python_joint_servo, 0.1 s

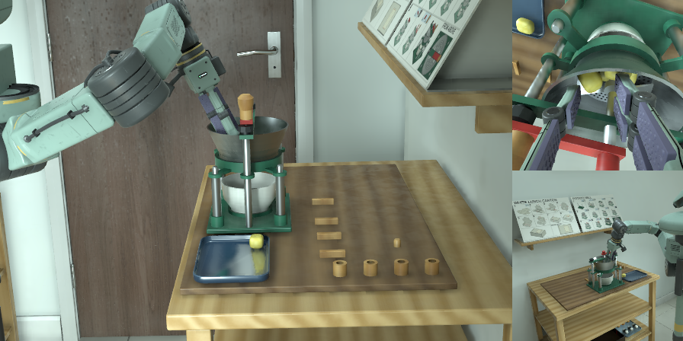R joints 44 111 -62 127 -82 97 -107, 618 147 206, 43 0 -90, -22 97 -11, 35. Torso joints 618. Base. Camera 687 -1422 589, -1 96 -29, 100 0 -3
arm.servo_j([0.764, 1.934, -1.086, 2.211, -1.433, 1.701, -1.870])
arm.gripper.move(0.035)
torso.move(0.618)
base.move(0.000, 0.000, 0.000)

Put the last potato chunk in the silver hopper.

pass
